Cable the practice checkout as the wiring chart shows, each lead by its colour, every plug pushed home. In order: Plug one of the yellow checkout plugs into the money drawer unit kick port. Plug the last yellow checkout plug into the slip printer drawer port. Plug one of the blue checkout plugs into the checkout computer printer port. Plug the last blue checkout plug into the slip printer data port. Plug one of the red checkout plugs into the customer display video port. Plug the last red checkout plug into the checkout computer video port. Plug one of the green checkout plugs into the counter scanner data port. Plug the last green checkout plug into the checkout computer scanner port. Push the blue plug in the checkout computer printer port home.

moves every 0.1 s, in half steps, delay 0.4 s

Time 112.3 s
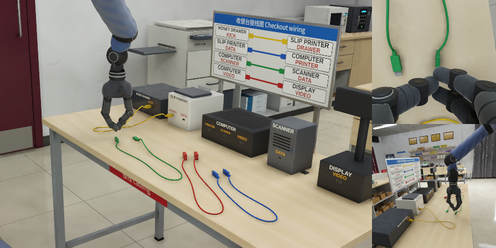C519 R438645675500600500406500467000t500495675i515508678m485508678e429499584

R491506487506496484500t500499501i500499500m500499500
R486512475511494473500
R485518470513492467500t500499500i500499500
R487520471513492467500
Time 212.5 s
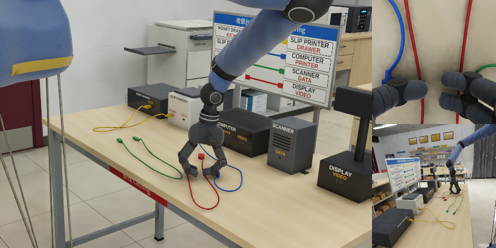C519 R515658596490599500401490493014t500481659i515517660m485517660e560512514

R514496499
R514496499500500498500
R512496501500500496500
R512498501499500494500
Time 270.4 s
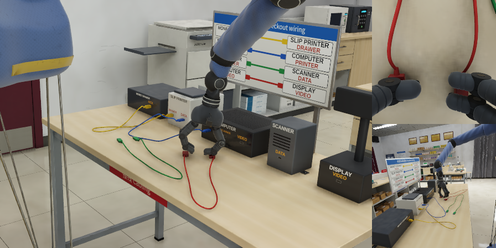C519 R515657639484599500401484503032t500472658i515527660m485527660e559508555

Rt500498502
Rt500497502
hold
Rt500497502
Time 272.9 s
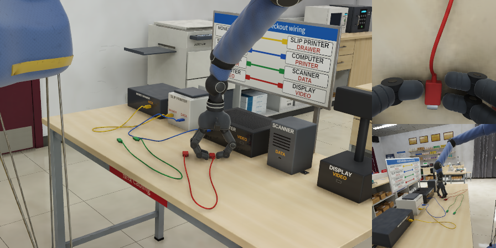C519 R527660638500600500400500499023t500476658i515522660m485521660e559507558

Rt500501500i500499500m500499500
Rt500505497i500496498m500496498
Rt500510495i500493496m500492496
Rt500511495i500492496m500491496
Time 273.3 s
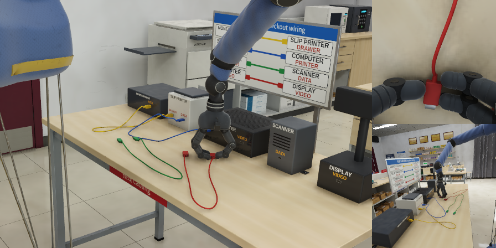C519 R527660638500600500400500499017t500478658i515516660m485517660e559507558

Rt500511495i500492496m500490496
hold
hold
R498484498t500511495i500492497m500489496
R498466498
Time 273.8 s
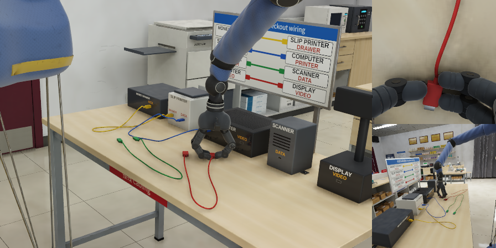C519 R527661638500600500400500499013t500480657i515514658m485517659e559507558

R498450500
R496448500t500509496i500494498m500491497e504468496
R496466502t500508496e502480502
hold
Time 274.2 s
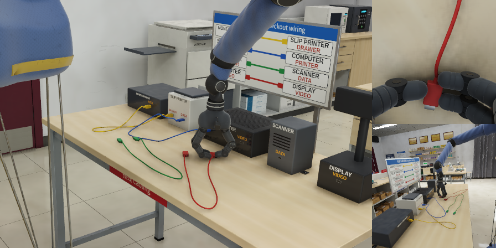C519 R527659637500600500400500499013t500480658i515514659m485517660e559507558

R496498500t500509496i500493497m500491496
Ri500494497
hold
R502490496
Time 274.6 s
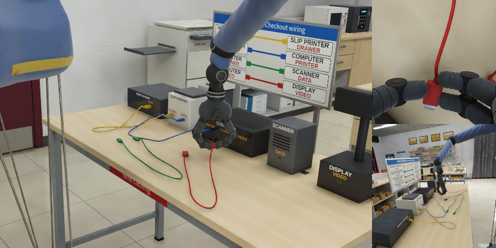C519 R527651637500600500400500499013t500480658i515514660m485516660e560501556

R511470487
R523452472500504500500
R537440455500510500500
R548440440500516500500t500510495i500493497e512464417
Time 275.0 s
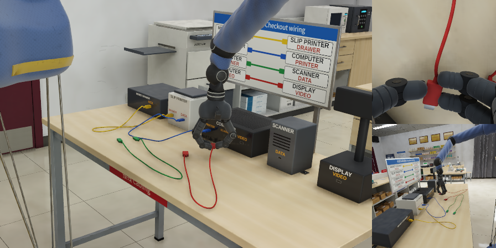C519 R527651637500600500400500499013t500480658i515513660m485516660e560501556

R559452431500520500500t500511494i500492496m500490495e509470410
R562470424500520500500t500512494m500489495e506482402
R564484420500518500500e501490406
R566494418500518502500t500509496i500494497m500491496e497498403
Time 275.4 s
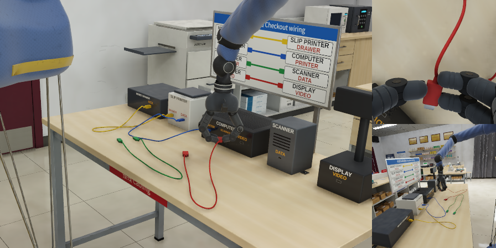C519 R533641630500600500400500504013t500480658i515513660m485516660e562496547

R566498418500520500500e495498411
R566502416500520500500e492498415
R564500418500520500500
R564498420500518500500
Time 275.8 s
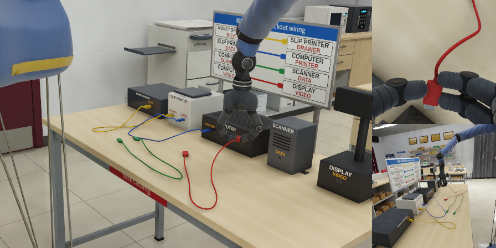C519 R547636614500600501402500518012t500480658i515513660m485516660e563490526

R566500418500518498500
R566500416500520498500e483498426
R566500418500520500500e481508430
R566500420500518500500e479516430
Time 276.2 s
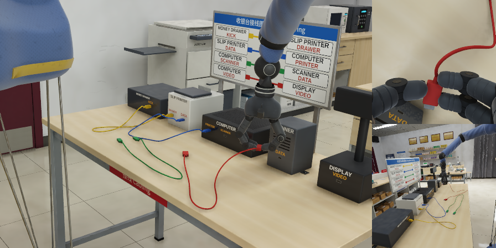C519 R562636596499600501405499532012t500480659i515513660m485516660e561490507

R566504418500518500500
R570506422500520498500
R575514433500520498500
R575526449500518498500
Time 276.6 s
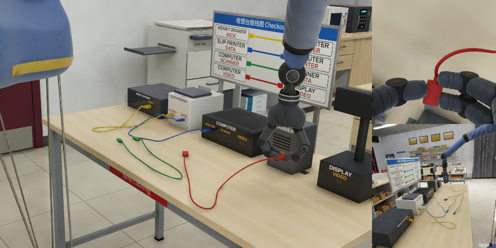C519 R577637579499600502411498545012t500480659i515513660m485516660e558490490

R571536475500516498500t500510495i500493497m500490496
R559540494500514498500t500511494i500492496m500489495
R544536506500508498500t500512494i500491496m500488495e514514546
R527526509t500513493i500491495
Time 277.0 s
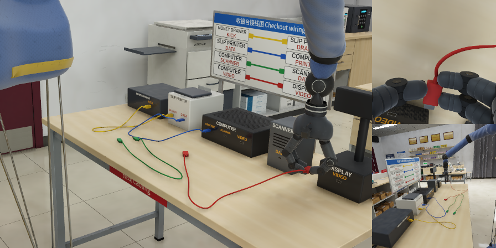C519 R593640563499600502418498557012t500480659i515513660m485516660e554493479

R511510507
Rm500488494
hold
hold
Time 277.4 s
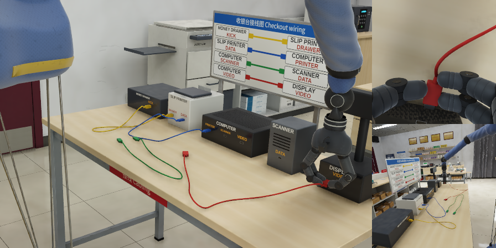C519 R605649562499600503423498564012t500480659i515513660m485516661e556496485

hold
R498496502
R498496502
hold
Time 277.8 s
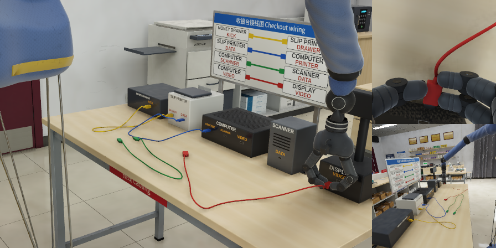C519 R606650562500600503423498564012t500480659i515513660m485516661e556497487

R496496502
hold
hold
R506498505502502500500
R515498510502504498500
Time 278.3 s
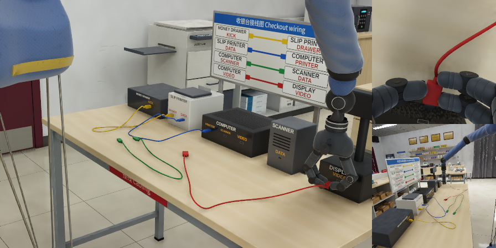C519 R606650562500600503423499564012t500480659i515513660m485516661e556497487

R517498512
R513496511500502498500
R509496509500502498500
R508494505
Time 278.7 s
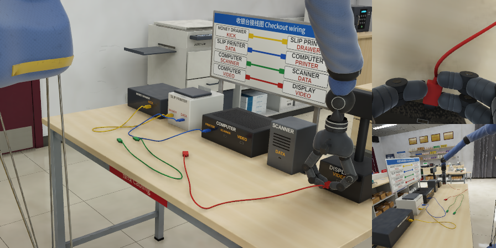C519 R606650563500600503423498564012t500480659i515513660m485516661e556497487

R504494504
R504496504
R504496504
R502496504
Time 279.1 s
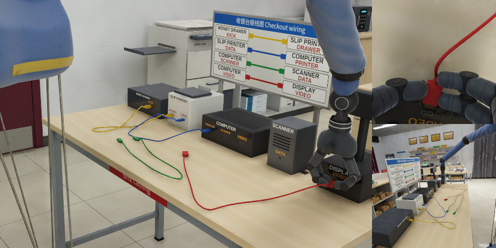C519 R610650565501600503424499565012t500480659i515513660m485516661e557498490

R500496504
R500496504
hold
hold
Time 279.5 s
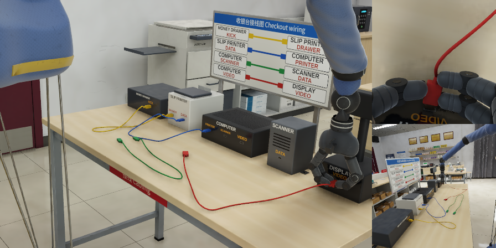C519 R611650566501600504425499566012t500480659i515513660m485516661e557498491

hold
R502496504
R504496504
R505494507
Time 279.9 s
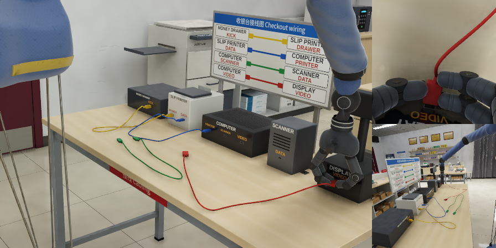C519 R612650566501600503425499566012t500480659i515513659m485516661e558498492

R507494507
R507494509
R507496509
hold
R507494507
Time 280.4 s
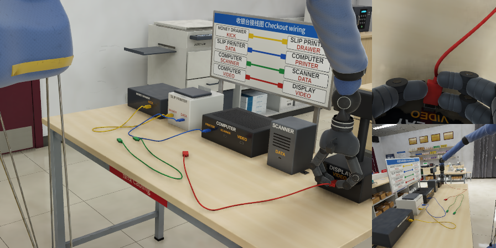C519 R612650566501600503424499566012t500481659i515513659m485516661e558498493

hold
hold
R504494504
R505494507
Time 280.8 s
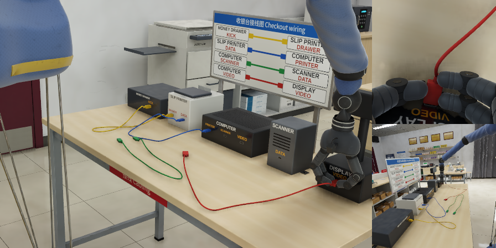C519 R613650567502600504424499566012t500481659i515513659m485517661e558498494

hold
hold
R502496504
R498494500
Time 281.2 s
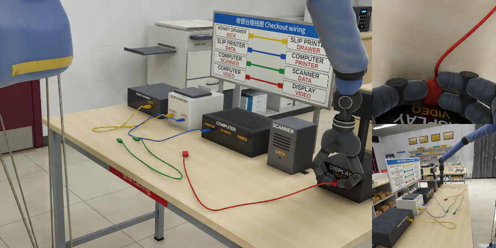C519 R613650567502600503424499566012t500481659i515513659m485517661e558499494

R496494498
R492496495
hold
Rt500511494i500492496m500489495
Rt500512493i500491496m500488494
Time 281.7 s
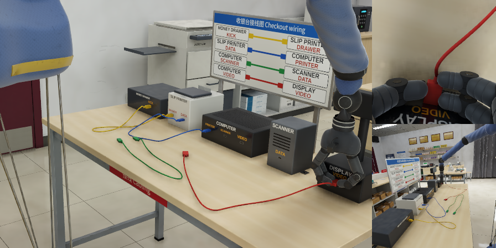C519 R613650568502600504425499566012t500481659i515513659m485517661e558499494

Rt500513493m500487494
Rm500488494
R496496498t500508495i500496497m500493496
R498496500t500499498i500506499m500503498
Rt500492500i500513500m500509499
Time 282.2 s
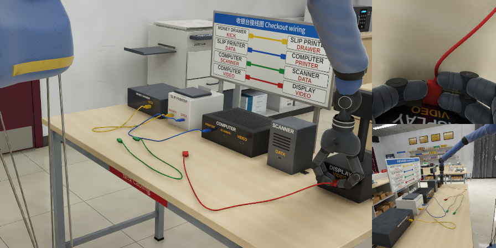C519 R613650567502600504425499566012t500480659i515513660m485516661e558498493

Rt500491501i500513501m500510499
Rt500492501i500511501m500509500
Rt500497500i500504500m500504500
Ri500501500m500501500
hold
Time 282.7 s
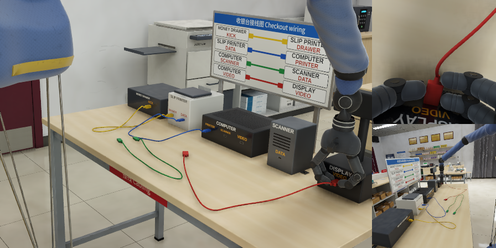C519 R613650567502600504425499566022t500477658i515520659m485521660e558498493

hold
hold
R496494498
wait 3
R492470497
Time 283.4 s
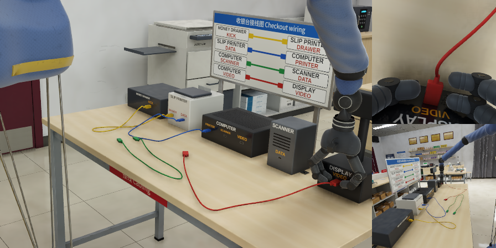C519 R613650567502600504425499566033t500472659i515527660m485527660e558498493

R481444492
R455430486500498500500e488468455
R428434481500494500500
R407444487500490500500
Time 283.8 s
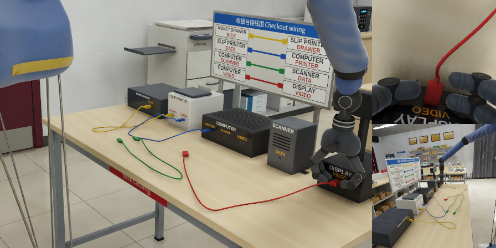C519 R613650567502600504424499566033t500472659i515527660m485527660e558498493

R396458498498486502500
R397476524498484502500
R403488549498484502500
R409496569498484504500e518502546
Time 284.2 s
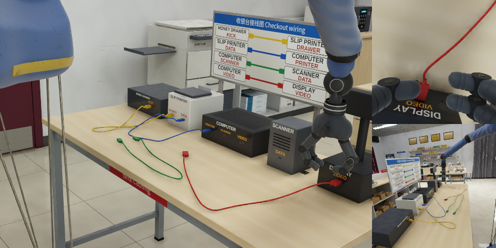C519 R602636564502600504423499563033t500472659i515527660m485527660e555492482

R414500580498484504500e524500565
R418500580500484502500e523500569
R418500578500484502500
R418498578500484502500
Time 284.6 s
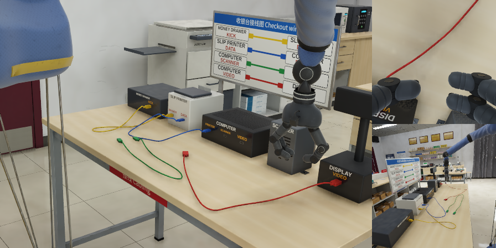C519 R581632571502600503416500554033t500472659i515527660m485527660e553491476

R418500580500482500500
R418502578500482500500e518504584
R418500580500484500500
R420500583500484502500
